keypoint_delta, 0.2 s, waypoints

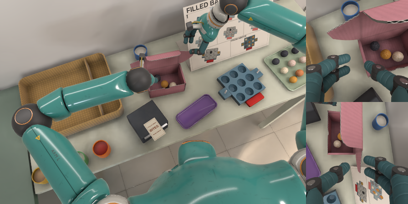R 109 674 511, -37 92 10, -24 -20 95, 24, tips 0 -21 146, 12 19 147, -12 20 147. L -71 757 425, -4 86 50, 99 10 -9, 23, tips 0 21 145, 12 -19 146, -12 -19 146. Base. Camera 885, -4 92 40, 100 4 0

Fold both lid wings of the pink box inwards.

R514517539506496472509510465t500500500i500500500m500499500 L469470522527513459526511492t500500500i500500500m500500500 B500500500
